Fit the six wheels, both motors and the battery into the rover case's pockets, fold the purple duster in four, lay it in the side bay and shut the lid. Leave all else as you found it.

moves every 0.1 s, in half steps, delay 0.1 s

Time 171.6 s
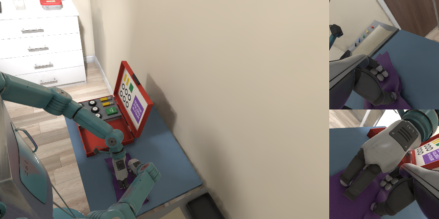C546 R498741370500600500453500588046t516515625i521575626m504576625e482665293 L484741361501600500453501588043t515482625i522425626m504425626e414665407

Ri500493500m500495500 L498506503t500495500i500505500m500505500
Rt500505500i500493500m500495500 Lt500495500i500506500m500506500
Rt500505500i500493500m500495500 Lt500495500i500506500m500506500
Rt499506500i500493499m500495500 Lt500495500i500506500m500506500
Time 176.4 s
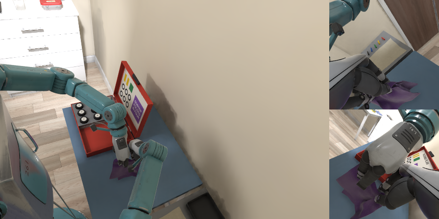C546 R498700369500600500453500588001t516532625i522548625m505549625e494656281 L484700362500600500453500588000t512464626i518451625m505450626e415650423

B501529507
B501542510
B501552512
B501557513
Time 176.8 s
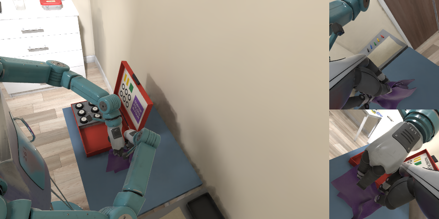C546 R490700384500600500451500587001t516532625i522548625m505549625e489656293 L476700377500600500451500587000t512464626i518451625m505450626e407650433

B501558513
B501555513
B501548511
B501538509
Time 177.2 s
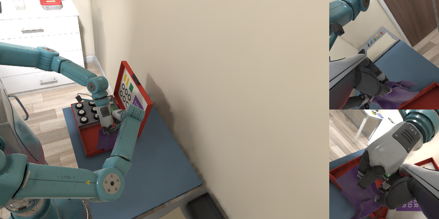C546 R474700410500600500448500585001t516532625i522548625m505549625e477656319 L461700402500600500447500585000t512464626i518451625m505450626e390650456

B500526506
B500511503
hold
hold
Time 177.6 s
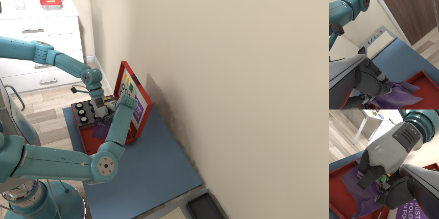C546 R468700420500600499446501584001t516532625i522548625m505549625e471656331 L454700412501600500446500584000t512465626i518451625m505450626e381650466

hold
hold
hold
hold
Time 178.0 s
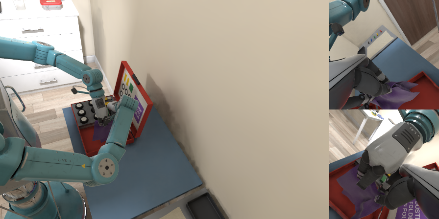C546 R468700419500600500446500584001t516532625i522548625m505549625e472656331 L455700411500600500446500584000t512465626i518451625m505450626e381650466

hold
hold
hold
hold
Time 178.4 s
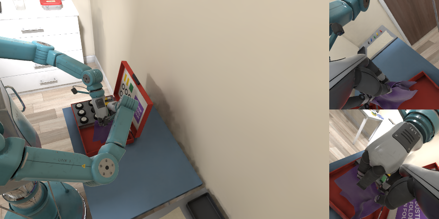C546 R468700419500600500446500584001t516532625i522548625m505549625e471656331 L455700411500600500446500584000t512465626i518451625m505450626e381650466

hold
R499500497 L499500497
R492502483500504500500 L492502483500504500500
R485506466500506500500 L483506467500506500500
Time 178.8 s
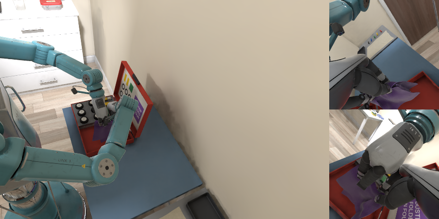C546 R468700419500600500447500585001t516532625i522548625m505549625e471656331 L455700411500600500446500584000t512465626i518451625m505450626e381650466

R483512460500506500500 L481514463500506500500
R486522464500506500500 L482522469500506500500
R490536479 L488534482500504500500
R494546494500502500500 L492546494
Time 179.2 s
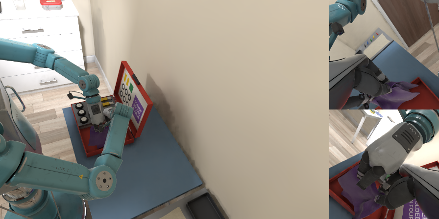C546 R465704411500600500451500587001t516532625i522548625m505549625e471659322 L451704404500600500450500587000t512464626i518451625m505450626e381653464

R496552507 L493554507
R490554515 L492554516
R487550527 L488548528
R483544537500500500500 L483544537
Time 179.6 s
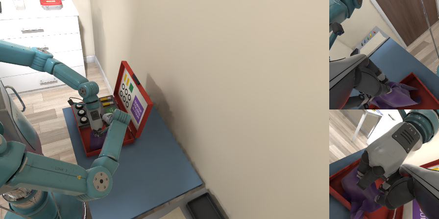C546 R463715413500600500451500587001t516532625i522548625m505549625e468663322 L449715405500600500451500587000t512464626i518451625m505450626e379657462

R479540542 L480542540
R478540540 L478540540
R479540542 L479538542
R479540542 L478540543
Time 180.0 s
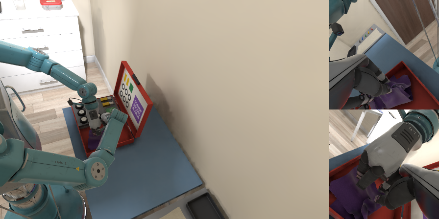C546 R459724421500600499451500587001t516532625i522548625m505549625e463665331 L445724414500600500450500587000t512464626i518451625m505450626e373659464

R479538542 L479540542
R480538540 L479540542
R480538537 L480538537
R482536534 L481536535
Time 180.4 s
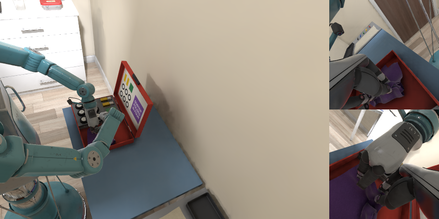C546 R455733430500600500451500587001t516532625i522548625m505549625e457666342 L440732423500600500450500587000t512465626i518451625m505450626e367661465

R485530529 L485530529
R490524522i497486493 L491524520t506473490
R495514511t501517495i498493497m500500499e495492518 L495516511t505481493i502508497m499502497
Rt500504498i499509501m500510500 Lt504497497i503493500m499491499
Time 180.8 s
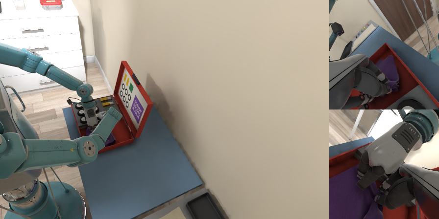C546 R451738436500600500451500587001t516533624i522549625m505549625e451666351 L438739429500600500450500587000t512465626i518451625m505450626e364663465

Rt499494500i500516501m500516501 Lt503508498i502484501m500484500
Rt499491500i499517500m500515500 Lt502511499i500482500m500485500
Rt499490501i499513499 Li500485499m500490500
Rt500493500i500505499 Lt500505501i500494500m500496500
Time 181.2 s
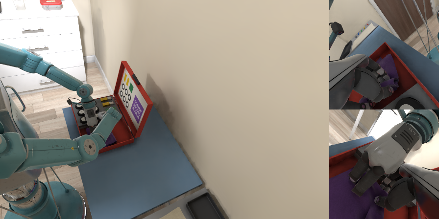C546 R452739436500600500451500587021t515529624i521565626m504564625e451665352 L437739429500600500450500587022t515472624i521436626m504435625e364663465

Rt500495501
R499498502m499503501 L500496500
R497486505t500498500i500499500m499504501 L498484503t500499500
R496470509 L494470508
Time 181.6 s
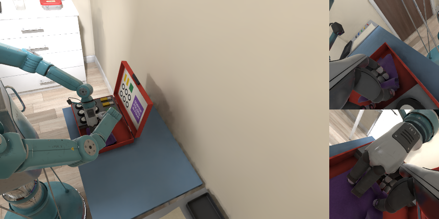C546 R451738436500600500451500587029t515523625i521568625m504566625e451665351 L437738429500600500450500587027t515474625i521432626m504432625e364663465

R496458509t500502500m500504501 L496458509e493476524
R497452508t500503500m500501501 L496452507
R498448503t500503500m500499500 L498450503
R500452500 L499454502
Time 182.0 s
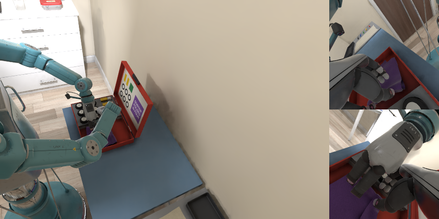C546 R451729438500600500451500587028t515525624i521567625m504569626e454664350 L436729430500600500450500587027t515474624i521432626m504432625e362659469

R500470500 L502470501
hold
hold
L500500500
R502498497t500497500i500504500m501503500
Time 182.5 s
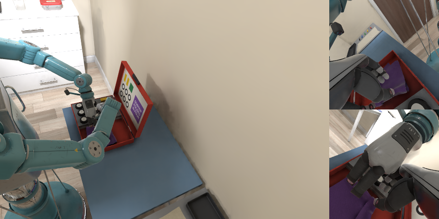C546 R451724438500600500451500587027t515526624i521567625m504568625e457662349 L437724430500600500450500587027t515474624i521432626m504432625e362656471

R511484476t500492500i500509500m501508500
R524468453t500486500i500514500m500513500
R533458433500502500500t500483500i500516500m500516500
R534454421499506502500t500486500i500514500m500514500
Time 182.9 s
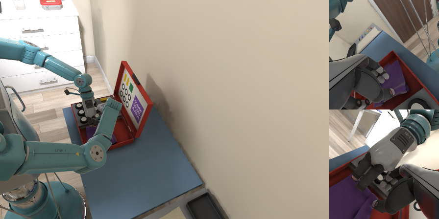C546 R453720433501600500451500587042t515518625i521576625m504576625e460663343 L437724430500600500450500587027t515474624i521432626m504432625e362656471

R532460413499516502500
R528468408500526500500
R520480412500532500500i500501500
R515488421499534502500
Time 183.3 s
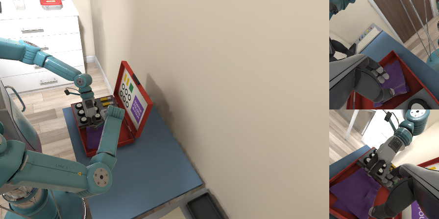C546 R460712415501600500462500592069t515505625i521589625m504589625e468663322 L437724430500600500450500587027t515474624i521432626m504432625e362656471

R511492426499536502500
R510494427500536500500
R510496427500536500500
R510496427500536500500
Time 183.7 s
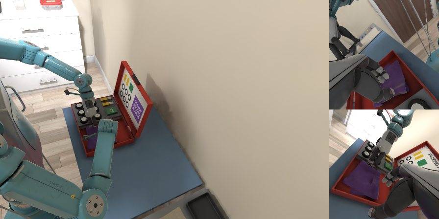C546 R463709398500600500487500599070t515504624i521589625m504590625e467663303 L437724430500600500450500587027t515474624i521432626m504432625e362656471

R510496427499536502500
R510494427499536502500e484480427
R510494427500536500500e482476430
R511494430500536500500e480476433
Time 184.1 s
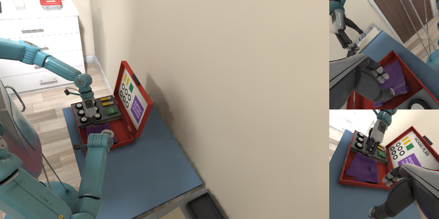C546 R465708382500600500515500599070t515504624i521589625m504590625e463661286 L437724430500600500450500587027t515474624i521432626m504432625e362656471

R509496433500534500500e480474441
R510496439498530499500e480474448
R508498452498524499500e483478460
R505498465500518500500 L502496501t500503500i500498500m500498500
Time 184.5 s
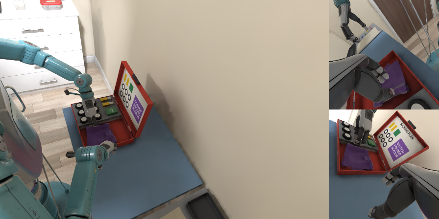C546 R468707368500600500539500592070t515504624i521589625m504590625e459655272 L437724430500600500450500587027t515474624i521432626m504432625e362656471

R503500481500510500500 L508474506500490500500t500508500i500492500m500492500
R502500494 L517448511499478497500t500512500i500489500m500489500
L523434516499470497500m500491500
L528428516498466496500
